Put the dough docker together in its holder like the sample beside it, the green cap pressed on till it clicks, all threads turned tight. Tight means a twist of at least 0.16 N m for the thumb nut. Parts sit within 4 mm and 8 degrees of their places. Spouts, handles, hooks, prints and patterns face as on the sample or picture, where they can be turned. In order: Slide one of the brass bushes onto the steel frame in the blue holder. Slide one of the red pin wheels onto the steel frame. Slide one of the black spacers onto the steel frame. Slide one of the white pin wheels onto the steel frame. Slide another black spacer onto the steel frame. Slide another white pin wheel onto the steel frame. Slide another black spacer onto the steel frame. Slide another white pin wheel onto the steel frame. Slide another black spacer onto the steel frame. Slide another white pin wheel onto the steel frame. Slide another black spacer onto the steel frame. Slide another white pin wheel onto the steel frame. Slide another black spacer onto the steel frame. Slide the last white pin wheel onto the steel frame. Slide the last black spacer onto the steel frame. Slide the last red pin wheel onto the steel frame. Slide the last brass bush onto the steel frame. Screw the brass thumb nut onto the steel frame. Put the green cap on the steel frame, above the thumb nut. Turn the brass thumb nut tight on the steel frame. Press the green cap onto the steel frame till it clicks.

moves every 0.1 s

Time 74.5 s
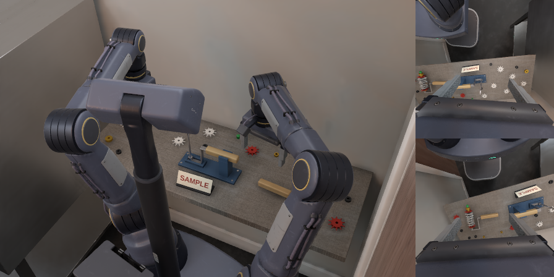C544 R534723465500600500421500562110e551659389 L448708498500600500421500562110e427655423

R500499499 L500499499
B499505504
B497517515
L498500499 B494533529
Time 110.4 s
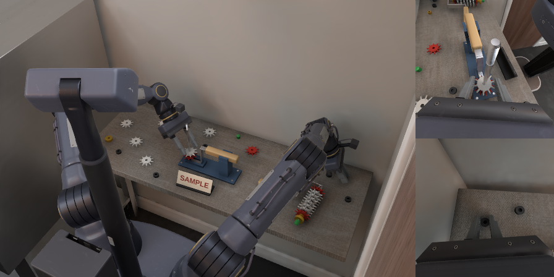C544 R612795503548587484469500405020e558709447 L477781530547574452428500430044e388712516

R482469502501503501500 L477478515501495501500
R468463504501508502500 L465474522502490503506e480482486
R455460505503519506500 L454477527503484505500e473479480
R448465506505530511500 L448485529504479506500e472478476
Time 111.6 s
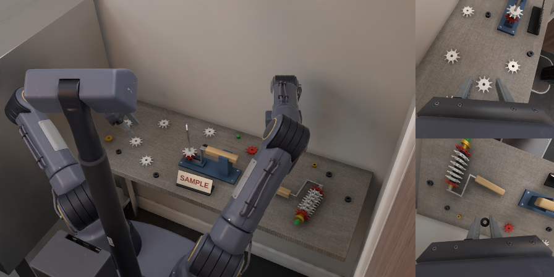C544 R553761513503600494401504513020e544684441 L425782559550586491483500401050e365700499

R448482508501545499500 L497516499
R447482508497546500500 L499509499
R448483509494544503500e477505520 L500503498
R449482510492544507500
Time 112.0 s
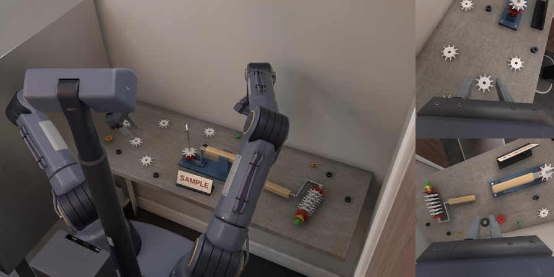C544 R532754518496599488429505570020e532681446 L425786559550586491483500401050e364702500

R448482510492544510500
R446482511493543512500 L501498499
R443482512495543514500
R442483512498541515500
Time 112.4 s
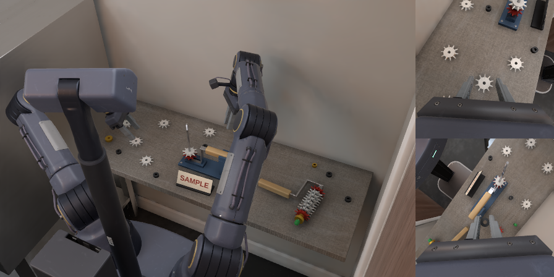C544 R512748523474596488475505597020e526684451 L425786559550586491483500401050e364702500

R440483511501537514500
R439485511502531512500
R442489510502519507500
R448495508
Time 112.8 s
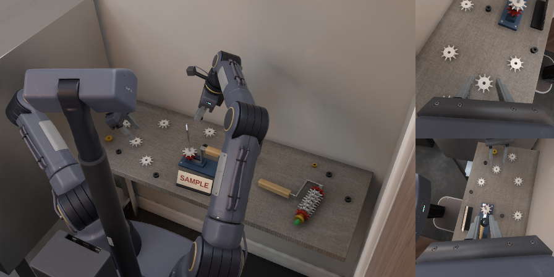C544 R484742530458590505517502598020e521678449 L425786559550586491483500401050e364702500

R461503505
R476510501500500500500
R490512499
R498511498
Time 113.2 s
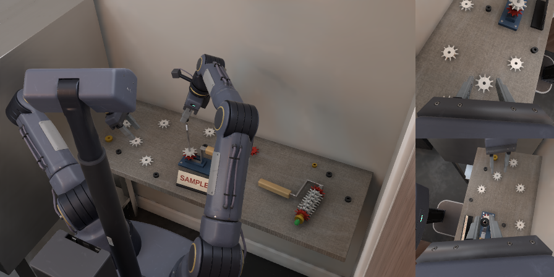C544 R475745531458590505518503598020e515680452 L425786559550586491483500401050e364702500

R501507498
R501504498
R501502498
hold
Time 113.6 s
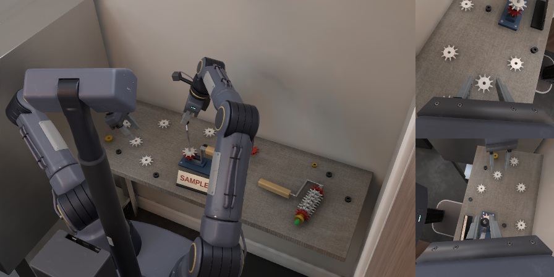C544 R475748531458590505518503598020e515680452 L425786559550586491483500401050e364702500

hold
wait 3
R502499498 L501499499
hold
hold
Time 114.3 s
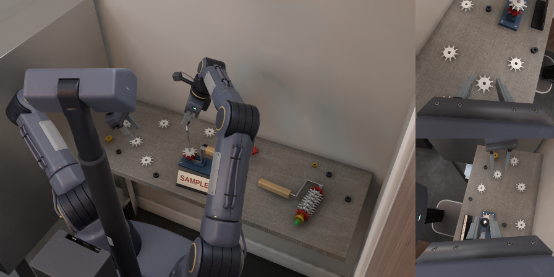C544 R475748531458590505518502598020e516680452 L425786559550586491483500401050e364702500

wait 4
R500500498 L501502498
R500502498 L501507498
R500505499 L501513498
R500508499 L501517498
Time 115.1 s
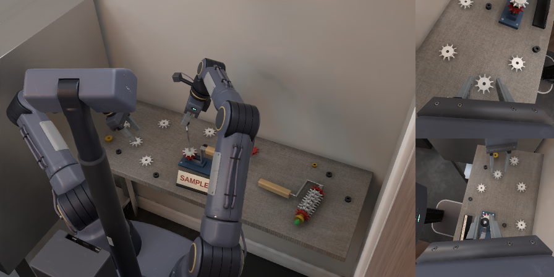C544 R475749531458590505518502598020e516680452 L425789559550586491483500401050e364704501

R500513499 L500517498
R499517499 L500515499
R499527499 L500508499
R500537499 L501504499500500500460
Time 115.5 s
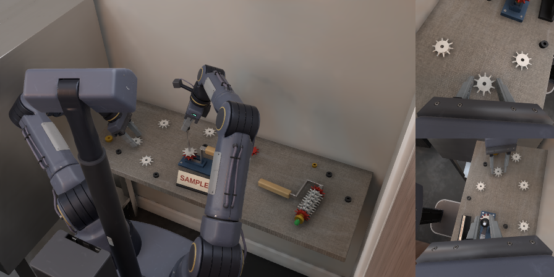C544 R475756531458590505518502598019e516682454 L425795559550586491483500402050e364707503

R501544498501500502500e510517512 L501501499500500500460
R501545498502500504500 L500500499500500500460
R502538498503500505500
R502531498503500505500
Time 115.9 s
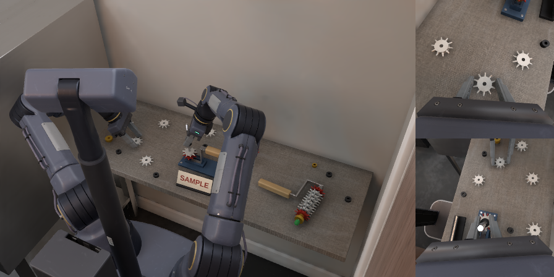C544 R475775531454588507517501598019e521689458 L425796559550586491483500402050e364707503

R501520498
R501513499501500502512 L501499499
R500505499 L501499499500500500460
L500500499500500500466
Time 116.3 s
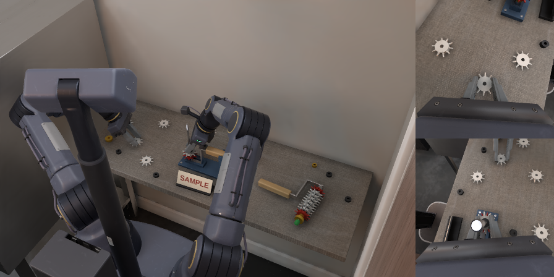C544 R475781531451587509517500598019e523692459 L425796559550586491483500402032e364707503

hold
R501499499
hold
hold
hold
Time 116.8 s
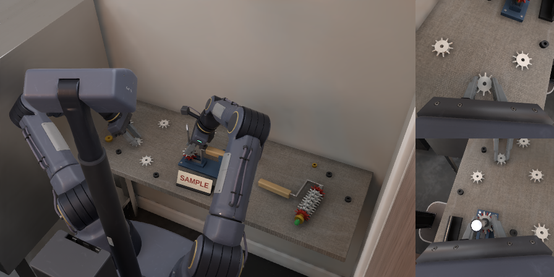C544 R475781531451587509517500598031e523692459 L425796559550586491483500402031e364707503

R504494498 L501493498
R509487499 L503483497e500493497
R519475500 L511467494500501500500e502485494
R527464503 L518455490500503499500
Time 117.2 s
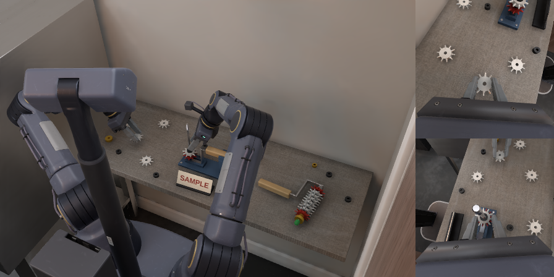C544 R479776531451587509517500598031e525690457 L427789558550586491482500402031e364704501

R534457508 L529448485499506498500
R537455513 L536448482499508498500
R537459517 L541452479499510498500
R536465519 L543455477499510498500e515484499
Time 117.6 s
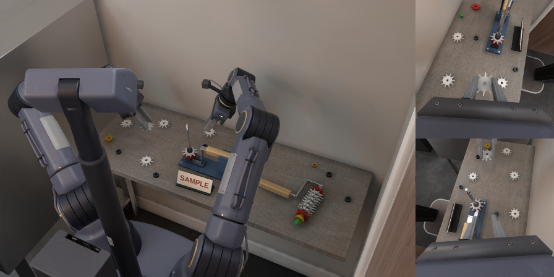C544 R496757537451587509517500598031e528688454 L442766550550585484470499405031e370693498

R531482517 L545458477499510498500e516488502
R524497514 L547460476499510498500e518489503
R516512509 L549462475500509497500e520490504
R509519504 L550464474500508497500e521491505
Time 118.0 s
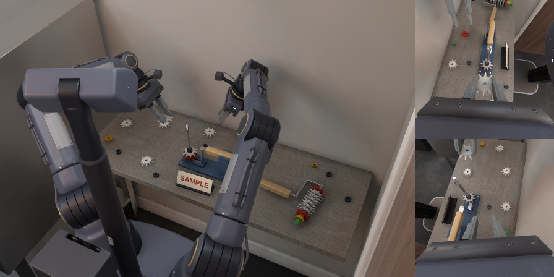C544 R505757542451587509517500598031e529694459 L462750540550583476458500409031e377687498

R503518500 L546470476500506498500e521493506
R501511499 L541477479500504499500e520495506
R500506499 L532488483
L522498487499500499500
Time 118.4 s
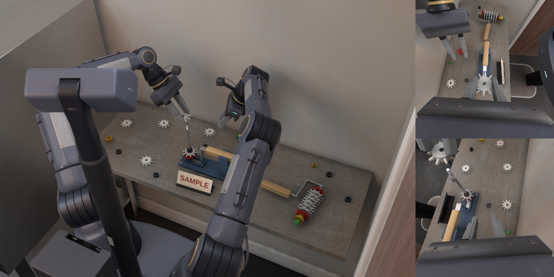C544 R505761542451586509517500599031e530697460 L476743532550582474453500412031e385685500

L510506493
L504509496500500499500
L500507498
L499505499
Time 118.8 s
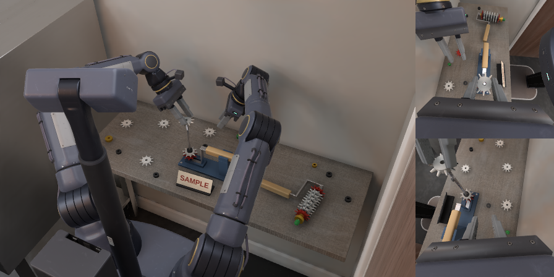C544 R505761542451587509517500598031e530697460 L479746530551582473453500412031e385685500

L500502499
hold
hold
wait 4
L500500498
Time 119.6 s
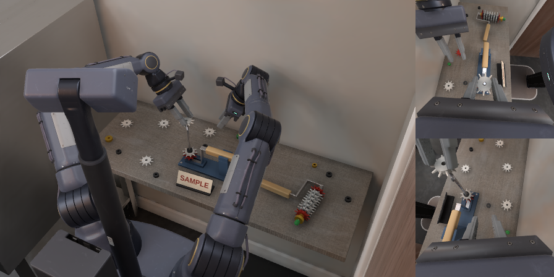C544 R505761542451587509517500598031e530697460 L478746530551582473453500412031e385686501

L501502498
L501506498
L500509498
L499512499
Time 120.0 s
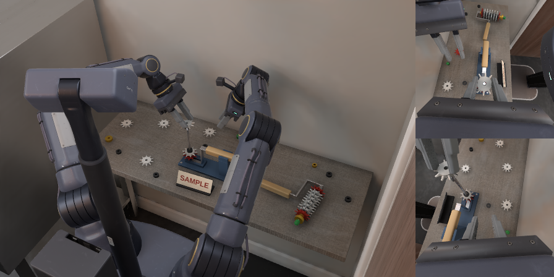C544 R505761542451587509517500598031e530697460 L479749530551582473453500412031e385686501

L498516500
L499526499
L499536499e499517512
L501541499501500502500e503518514
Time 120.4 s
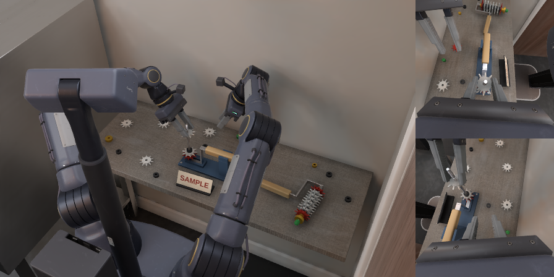C544 R505761542451587509517500598031e530697460 L478762530551582473453500412031e385690504

L501542498502500505500e508514513
R501499498 L501536498503500506500e511510511
L501529498503500505500
L501519498
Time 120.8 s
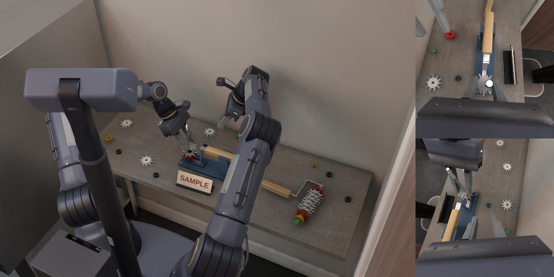C544 R505761542451587509517500598031e530697459 L479776530545586476453500412031e388695508

L501511499501500502513
hold
L500500499
hold
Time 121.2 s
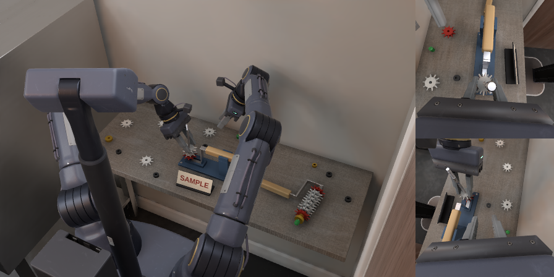C544 R505761542451587509517500598031e530697459 L479778530544587476453500412031e390696509

hold
hold
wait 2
R493503501500500500505 L495493502
R484508505 L489487505501501500500
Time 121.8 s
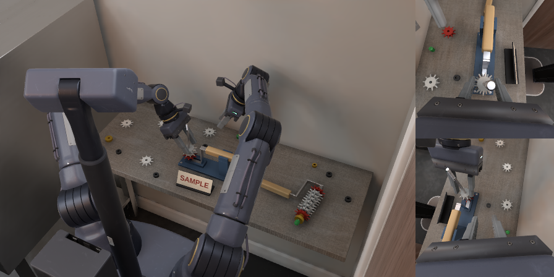C544 R505761542451587509517500598031e530697460 L479778530544587476453499412044e389695509

R471518510500499500500 L477481513502509503500
R463528514500498500500 L467479519504520507500
R466538513500497500500 L460483524508531510500e505505505
R477540509 L460489524511539511500
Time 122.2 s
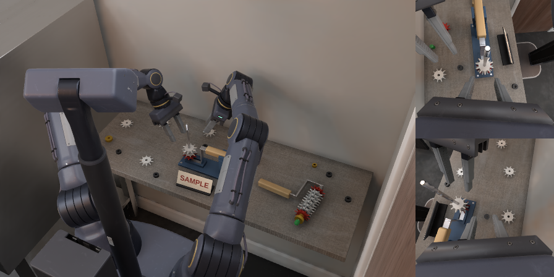C544 R492773548451587507515500599036e522705467 L466770538531591473433501426044e388694508

R488536503501499500500 L460493524512544510500
R495526500 L462496523512545508500
R500516498 L465499522510543505500
R500510498 L468500521508540503500e498509505
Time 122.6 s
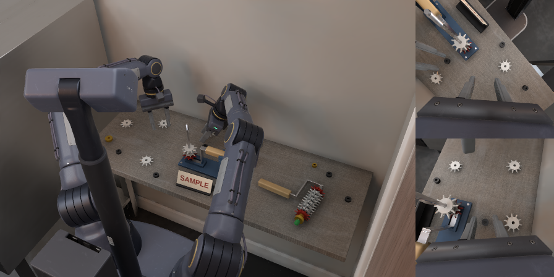C544 R488785550450587507514500599036e521712470 L451768549505597478402501479044e391696509

L476500516504530501500
L485500510502520501500
L493500504501510501500
hold
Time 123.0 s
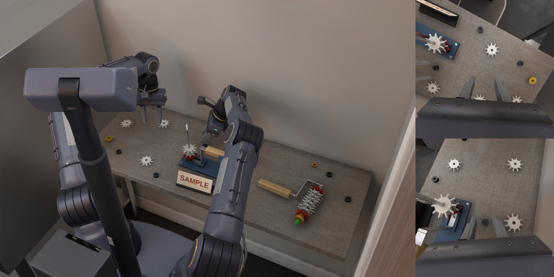C544 R488786550451587507514500599036e521712470 L443769554498598481401500511044e390698511

hold
hold
R501506498
R501513498
R501519497
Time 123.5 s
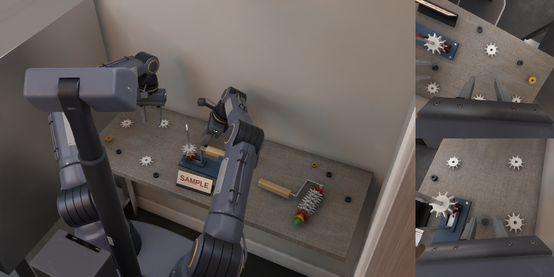C544 R489789549451587507514500599036e521713470 L443769554498598481401500511044e390698511

R501521498
R501517498
R500510499500500500464
R500502499
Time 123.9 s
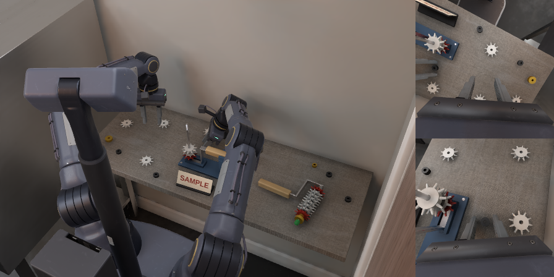C544 R489796549450587507514500599036e521717471 L443769555498598481401500511044e390698511

hold
hold
hold
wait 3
R500493499 L495499503500500500506
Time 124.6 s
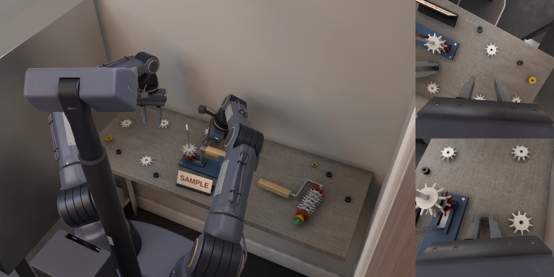C544 R489796549451587507514500599019e521717471 L443769554498598481401500511044e390698511

R500483498 L488500509499502500500
R499468497500500499500 L476502518497513500500
R498455496499501498500 L468503524494526501500
R497445493499501498500 L464503528491535503500
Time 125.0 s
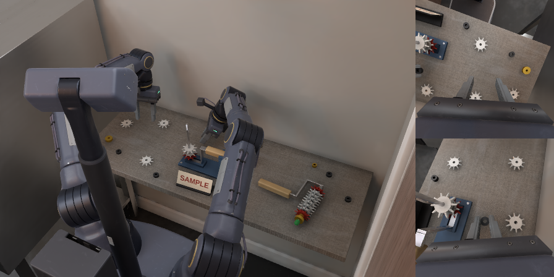C544 R488785549452587507514500599019e520710469 L435770562494597478404500529050e391702513

R494441490499501498500 L465503528490540505500
R491441485499501498500 L467503526491541507500
R488442481499501498500 L467504526492541508500e530524513
R485445477499501498500 L467507527493541510500e525522509
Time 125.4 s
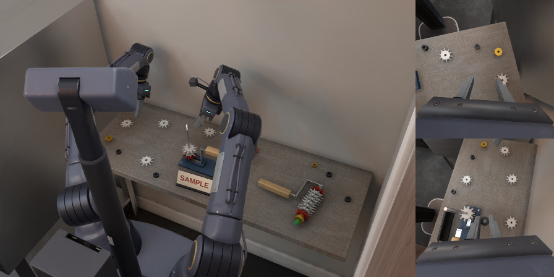C544 R484760544455589507516501599019e518694462 L421772575471592475435501576050e402712519

R483451475498501498500e496470480 L468512527495538510500
R483459473e497473480 L474517523497530508500
R486473475499500499500e497479482 L482522517499519505500
R490489480499500499500e499486488 L490523510500510503500
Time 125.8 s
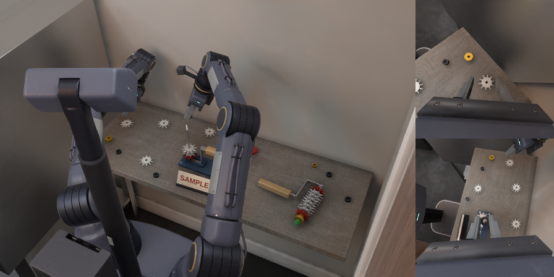C544 R477744534457590506517502598019e516682454 L410779585453587486473501596050e407719521

R494502487e501494494 L496520504
R499509493 L500514501
R502509496 L501509499
R502506498
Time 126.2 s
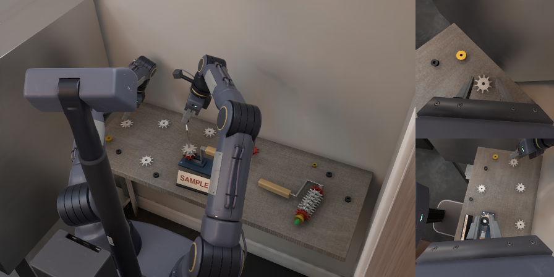C544 R476746531457590505517503598019e516680452 L409786586452587488476500597050e407723522

R501504498
hold
hold
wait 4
R501501499 L500503498
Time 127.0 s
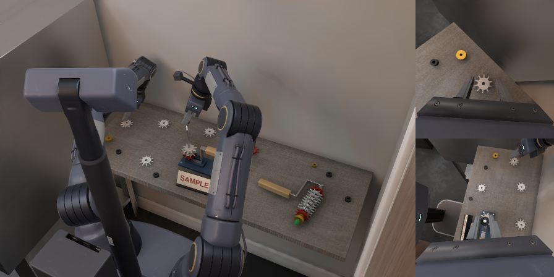C544 R476747531457590505517503598019e517680452 L409786586452587488476500597050e407723522

R501503499 L500508498
R500506498 L501514498
R500508498 L501516498
R500512499 L501516498
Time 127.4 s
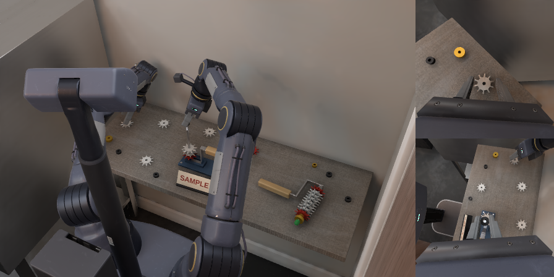C544 R476749531457590505517503598019e517680452 L409791586452587488475500597050e407725522

R499517499 L500514498
R499525499 L501509498
R500533499 L501505499500500500460
R501538498502500502500 L501501499500500500460
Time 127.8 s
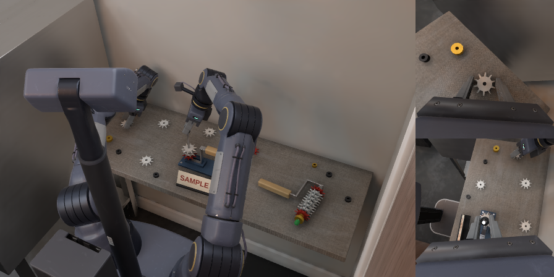C544 R476760531457590505517503598019e517683455 L409796586452587488475500597050e408728523

R501539498503500504500 L500499499500500500460
R501533498503500505500 L500498498
R502525499502500504500 L500499498500500500462
R502516499502500503500
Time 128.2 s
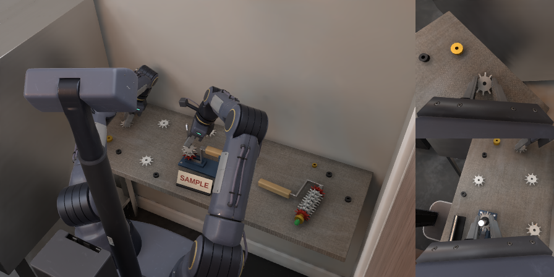C544 R476774531452588508517500599019e522688457 L409796586452587488475500597031e408728523

R501511498501500502512
hold
hold
R500499499
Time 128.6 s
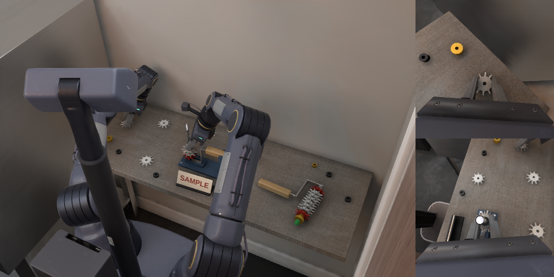C544 R476777531451587509517500599019e523690458 L409796586452587487475500597031e408728523

hold
hold
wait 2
R506493498 L501493497
R513485496 L504483496500499499500
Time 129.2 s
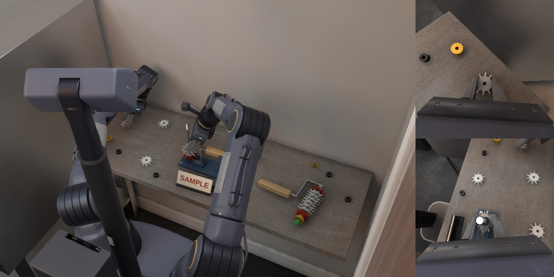C544 R477776531451587508517500599031e523689458 L410795586452587487475501597031e408727522

R526474493500498499500 L511467490501493497500
R537468489500494498505 L520457482502485495500
R548467485500487495500 L529453474504474491500
R555470482500479492500 L536455468506464488500e482473492
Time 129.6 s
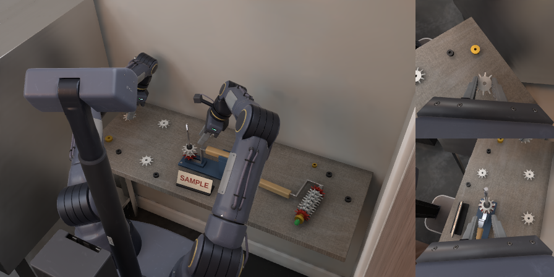C544 R488766527452588506511500599031e528684451 L415782581459589483462500592031e405716520

R558476479501472490500 L538460467506458488500
R561481477502468489500 L539463467506455490500
R563486476503465489500e516500492 L540467467504453494500
R563490475503464490500 L541469468502454496500
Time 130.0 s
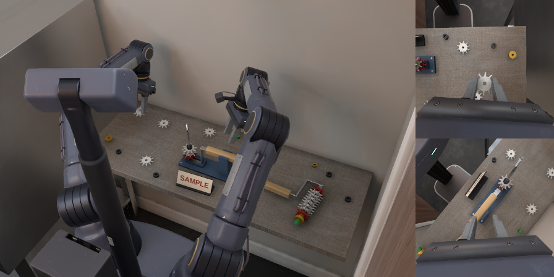C544 R515756517468594490466499594036e534682446 L432764566489596474412503548031e396705515

R566495475503462493500 L542470468498453498500
R566498474503461495500 L543470468493453499500e499487493
R566502474501460498500 L545471468488454498500
R566504475499460500500 L546472468486455496500
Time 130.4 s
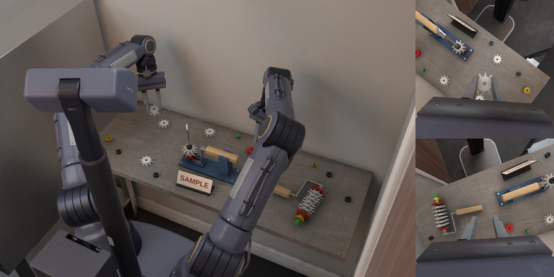C544 R542755506484597480421500562036e542683441 L449752553510594466401505484031e394697511

R564508476496461501500 L548472466485457494500
R565511476494462501500 L549473464484460493500e489486488
R563513477491463501500 L547478465488471493500e492488490
R562516478490465500500 L543486468493483495500e499489492
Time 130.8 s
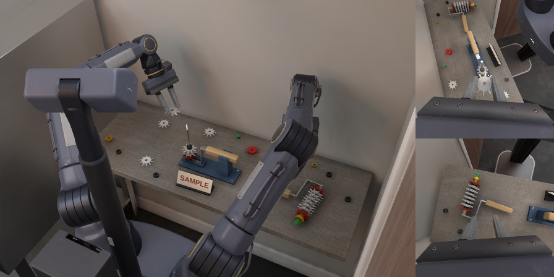C544 R568759495496594467401500512036e549689441 L468742538537584460424503435031e390691506

R561519479489468499500 L533497474497492497500e503494497
R561522479489471498500 L522507481
R558527480491476497500 L510512490
R555531481494481497500 L503512496
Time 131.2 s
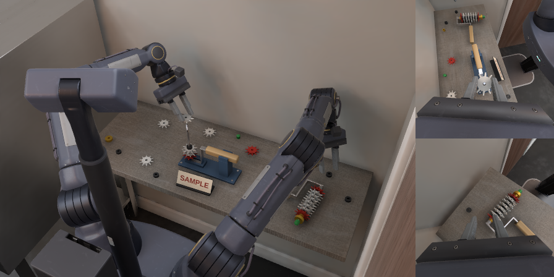C544 R593768486513588455404500471036e555698442 L478744530541582461429502430031e391689506

R546531484497490498500 L500508499
R537531487499496499500 L500505499
R524529492
R512524496
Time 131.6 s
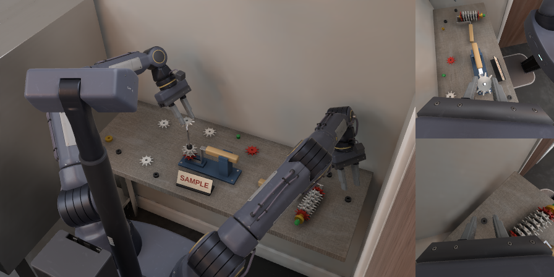C544 R608780480519586453407500463036e560707443 L478746530541582461429503430031e391690506

R504515499
R501509499
R499504500
hold
